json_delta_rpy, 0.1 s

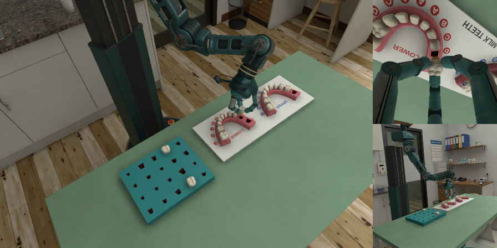R 498 -14 88, 6 2 -100, 35 94 4, 20, tips 0 -17 152, 17 10 152, -16 9 152. Base. Camera 702 -605 776, -39 48 -78, 83 56 -7

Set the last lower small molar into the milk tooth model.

{"arm": {"position": {"x": 0.8, "y": -0.1, "z": -6.3}, "rotation": {"roll": -0.3, "pitch": 0.9, "yaw": -0.3}, "grip": 0.03}}
